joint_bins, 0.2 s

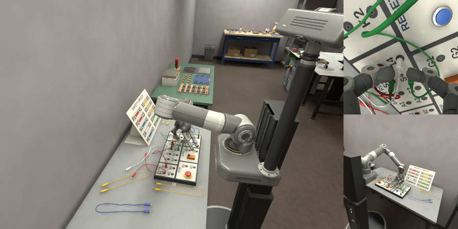R joints -13 71 -71 125 -69 -85 -51, 376 -275 931, 7 11 -99, -84 55 0, 17, tips 0 -22 158, 30 125 157, 0 19 160, -30 125 156. Torso joints 875. Base. Camera 303 886 1844, 10 -85 -51, -99 -13 2

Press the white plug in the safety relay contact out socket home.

129 128 128 128 128 128 128 25 128 130 128 128 128 128 128 126 128 128 128 128 128 128 128 128
